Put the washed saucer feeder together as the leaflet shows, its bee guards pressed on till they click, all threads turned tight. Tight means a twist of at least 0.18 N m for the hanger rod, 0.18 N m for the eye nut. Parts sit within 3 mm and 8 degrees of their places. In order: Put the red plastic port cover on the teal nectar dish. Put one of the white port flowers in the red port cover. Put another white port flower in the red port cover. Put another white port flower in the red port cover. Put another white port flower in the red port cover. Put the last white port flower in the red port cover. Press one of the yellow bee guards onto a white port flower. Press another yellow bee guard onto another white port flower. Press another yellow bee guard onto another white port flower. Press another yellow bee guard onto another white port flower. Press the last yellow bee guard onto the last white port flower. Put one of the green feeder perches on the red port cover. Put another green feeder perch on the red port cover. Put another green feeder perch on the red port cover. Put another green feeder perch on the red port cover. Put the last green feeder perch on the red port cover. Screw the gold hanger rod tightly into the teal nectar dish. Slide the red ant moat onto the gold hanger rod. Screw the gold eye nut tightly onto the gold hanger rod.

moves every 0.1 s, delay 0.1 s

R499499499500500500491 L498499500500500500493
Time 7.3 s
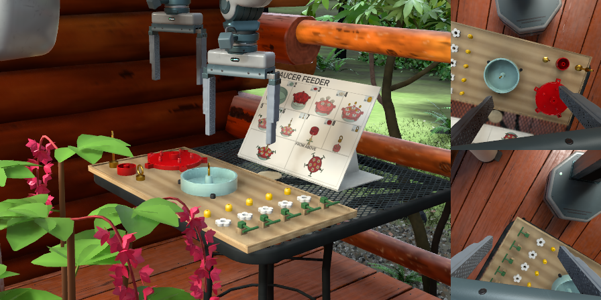C516 R506584563499600500413500549128e534472496 L468572662500600500413500549128e387495689

R497505502 L498505505
R496515507500500500476 L497515512500500500484
R494523511500501500500 L496523518
R495527511500502500500e491604478 L496526520
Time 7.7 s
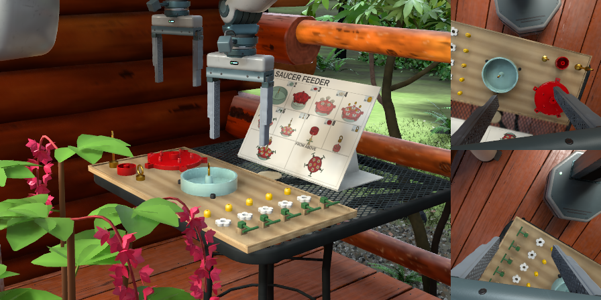C516 R506587564499600500413499549103e534477495 L468575665500600500413500549108e387496689

R495527511e486600483 L495525520
R494526511500502499500e486584493 L495524520
R492529513500501499483 L494527523500500499487
R491538519500502499500 L494536530
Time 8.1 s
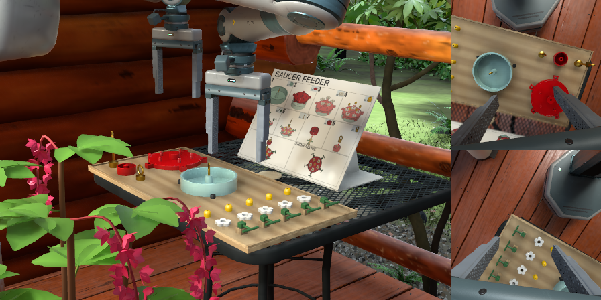C516 R505597568499600500414499551089e531508489 L467584672500600500413500550096e385501690

R490549524500502499483 L493546537500500500486
R489556527500503499500 L493553542501500500500
R488558526500503499485 L493555544501500500487
R488555525 L492554544
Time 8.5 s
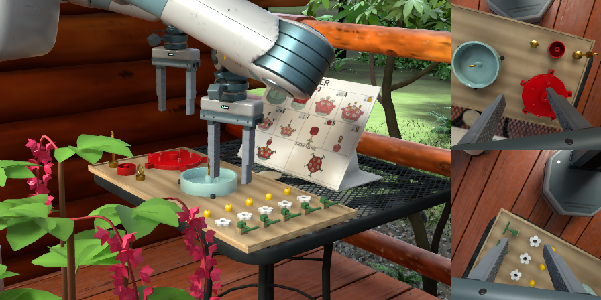C516 R502613576499600499416500554056e525535493 L465599684499600499413500550069e383509690

R489550522501502499497e476550519 L492553543501500499491
R492540516e480537514 L492548539
R495528510 L493542533501500499495
R497515504 L495532525
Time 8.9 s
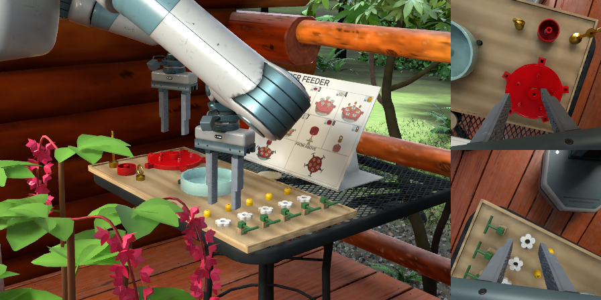C516 R498629583500600500417500555051e517553500 L462617698500600499413500550054e382520688

L497523517
R499501500 L498516510
L499511504
hold
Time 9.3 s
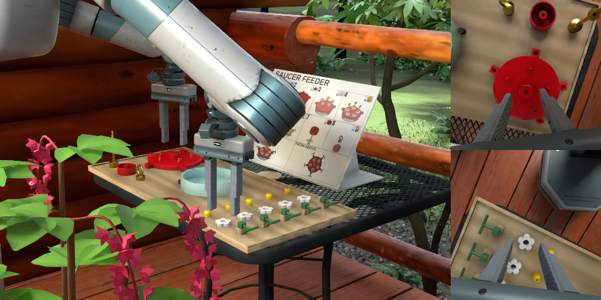C516 R498632584500600500417500555051e515555501 L461625704500600500413500550054e384526685

L499502500
hold
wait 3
R498498499 L497498499
L497497499
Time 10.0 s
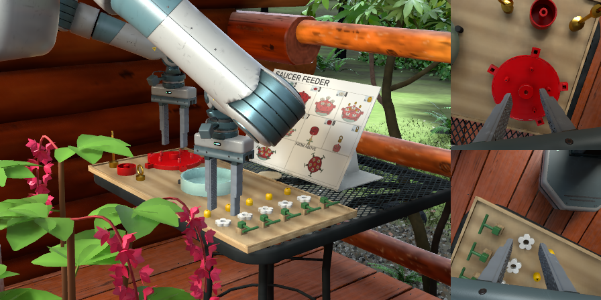C516 R498632584500600500417500555051e515555501 L462627704500600500413500550054e385527684

R498498499
hold
hold
L499509499
L499519499
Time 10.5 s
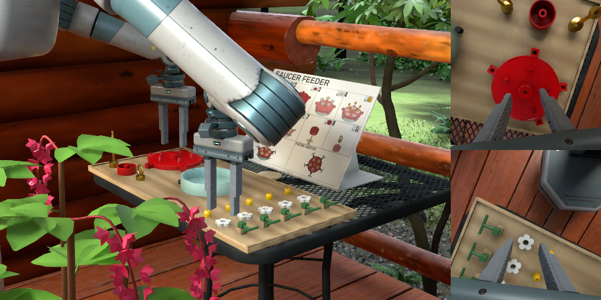C516 R498632584500600500417500555051e515555501 L461626704500600500413500549054e384527684

L499526499
L499524500
L499516499
hold
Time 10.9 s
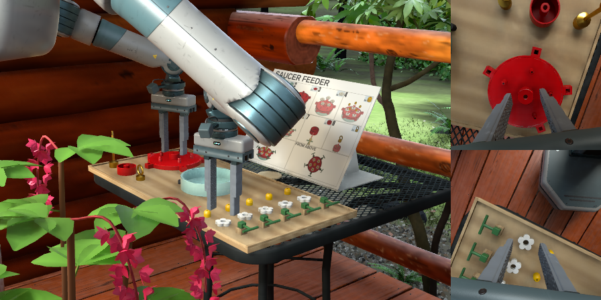C516 R498632583500600500417500555051e515555501 L461634704500600500413500549054e387531681

hold
hold
hold
L498499500500500500466
hold
